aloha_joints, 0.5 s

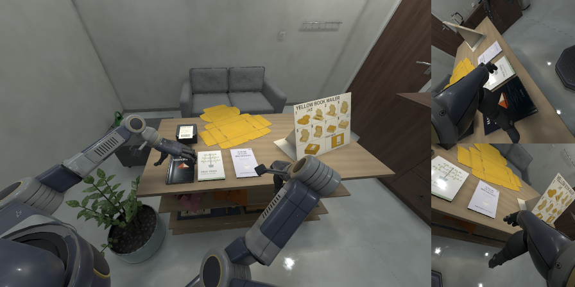R joints -64 51 65 122 -40 -97 -31, 446 -144 123, 0 0 -100, 100 0 0, 96, tips 15 -12 123, 21 106 124, 4 106 125, -13 107 122, -28 104 102. L joints 63 75 -80 83 105 -77 -59, 490 257 92, 0 0 -100, -26 96 0, 96, tips 15 36 106, 21 -130 107, 4 -130 108, -13 -130 104, -31 -125 83. Torso joints 515. Base. Head 10 42. Camera 116 16 584, 74 13 -67, 17 -99 0
[1.096, 1.317, -1.403, 1.444, 1.833, -1.345, -1.025, 1.00, 0.015, 0.036, 0.106, 0.021, -0.130, 0.107, 0.004, -0.130, 0.108, -0.013, -0.130, 0.104, -0.031, -0.125, 0.083, -1.114, 0.882, 1.133, 2.133, -0.695, -1.698, -0.532, 1.00, 0.015, -0.012, 0.123, 0.021, 0.106, 0.124, 0.004, 0.106, 0.125, -0.013, 0.107, 0.122, -0.028, 0.104, 0.102, 0.515, 0.000, 0.000, 0.000, 0.172, 0.725]

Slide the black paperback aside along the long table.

[1.098, 1.325, -1.400, 1.447, 1.840, -1.349, -1.021, 1.00, 0.015, 0.036, 0.107, 0.021, -0.130, 0.107, 0.004, -0.129, 0.109, -0.013, -0.130, 0.104, -0.031, -0.125, 0.084, -1.106, 0.896, 1.122, 2.135, -0.706, -1.708, -0.541, 1.00, 0.015, -0.012, 0.123, 0.021, 0.106, 0.124, 0.004, 0.106, 0.125, -0.013, 0.107, 0.122, -0.028, 0.104, 0.102, 0.501, 0.000, 0.000, 0.000, 0.172, 0.725]
